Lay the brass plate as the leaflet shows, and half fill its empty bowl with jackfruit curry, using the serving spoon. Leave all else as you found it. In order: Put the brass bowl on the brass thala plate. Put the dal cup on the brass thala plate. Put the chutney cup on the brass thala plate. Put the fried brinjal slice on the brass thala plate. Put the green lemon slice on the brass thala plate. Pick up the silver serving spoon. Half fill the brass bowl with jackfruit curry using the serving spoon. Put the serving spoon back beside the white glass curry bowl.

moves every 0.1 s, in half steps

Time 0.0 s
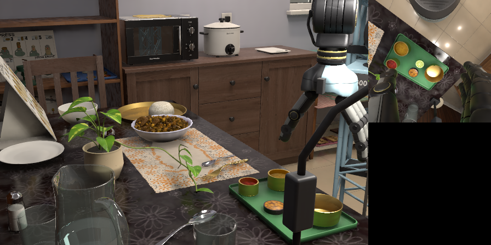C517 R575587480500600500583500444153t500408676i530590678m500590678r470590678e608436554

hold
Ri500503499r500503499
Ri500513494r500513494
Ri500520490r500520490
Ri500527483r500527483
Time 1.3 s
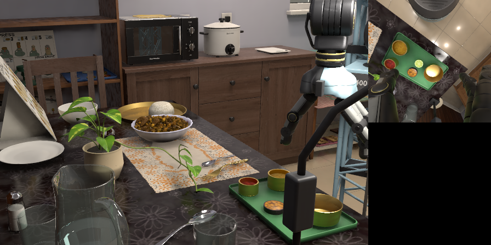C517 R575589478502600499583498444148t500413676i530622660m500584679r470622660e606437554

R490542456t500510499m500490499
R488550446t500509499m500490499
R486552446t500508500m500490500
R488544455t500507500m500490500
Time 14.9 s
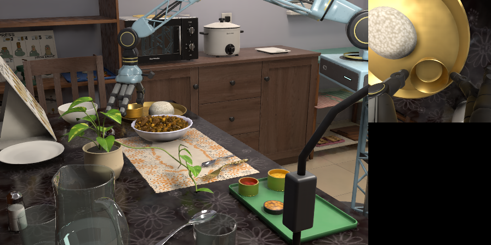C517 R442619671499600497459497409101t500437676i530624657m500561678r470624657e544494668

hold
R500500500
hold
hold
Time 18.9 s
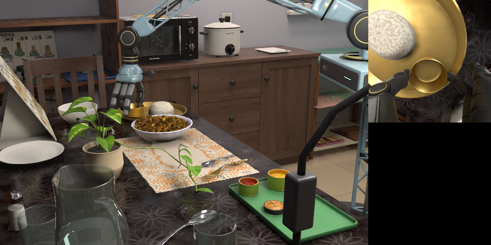C517 R443618670499600497459497409079t500445676i530600674m500547678r470600674e545493667

R501506499
R500506500
R500508500
R500498500
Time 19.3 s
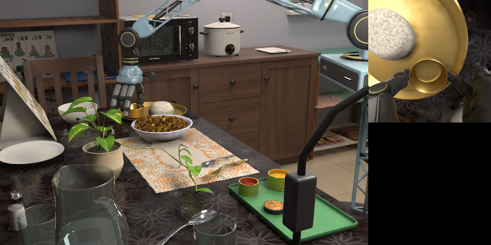C517 R443619670499600497459497409079t500445676i530600674m500547678r470600674e544494667

hold
hold
hold
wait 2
R500500500t500504500m500495500
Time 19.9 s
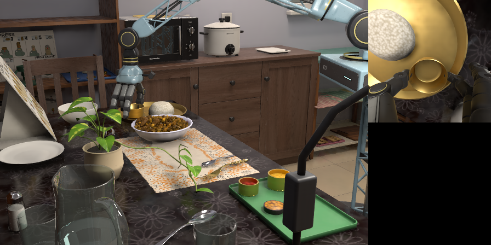C517 R443619670499600497459497409079t500445676i530600674m500547678r470600674e545494667

Rt500501500m500498500
R500498500t500499500m500501500
hold
Rt500499500
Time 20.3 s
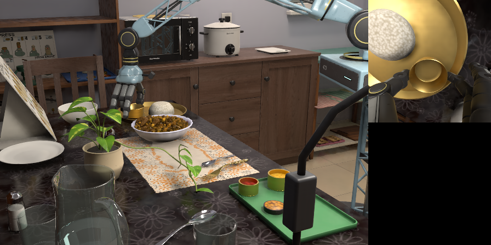C517 R443619670499600497459497409082t500443676i530600674m500548678r470600674e545494667

Rt500499500m500501500
Rt500496500m500503500
Rt500493500i500509495m500508500r500509495
Rt500495500i500516490m500508500r500516490
Rt500499500i500516489r500516489
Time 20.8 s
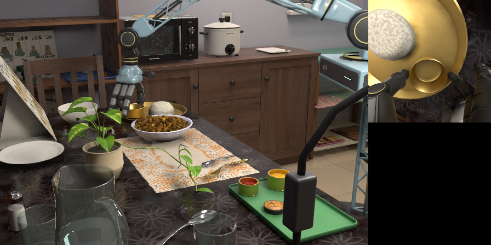C517 R443619670499600497459497409095t500438676i530612667m500556678r470612667e545494667

Ri500514490m500502500r500514490
Rt500502500i500509493r500510493
Rt500502500i500506495r500506495
Rt500502500
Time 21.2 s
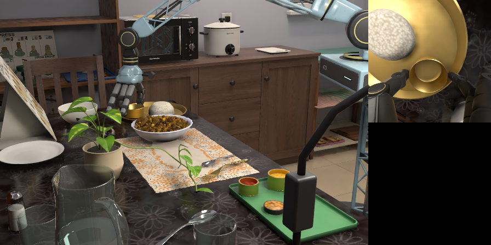C517 R443619670499600497459497409094t500440676i530622660m500557678r470623658e545494667

Ri500504497
Rr500501499
Ri500502498
R500496500
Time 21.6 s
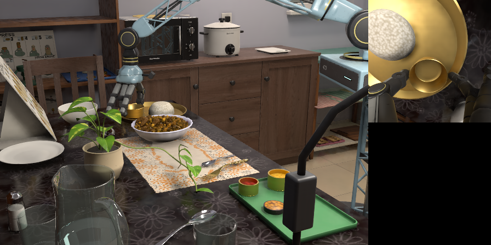C517 R443619670499600497459497409093t500440676i530625657m500557678r470624657e545494667

R500484500
R501466499
R504438496
R508420489
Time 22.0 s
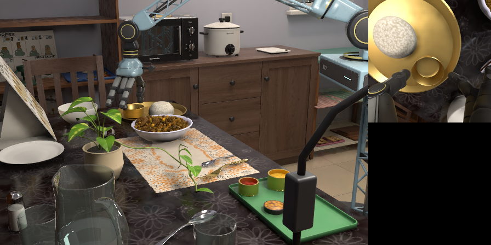C517 R443609670499600497459497409093t500440676i530625657m500557678r470625657e546489667

R517420474
R531438455
R546462430
R560480411501498499500
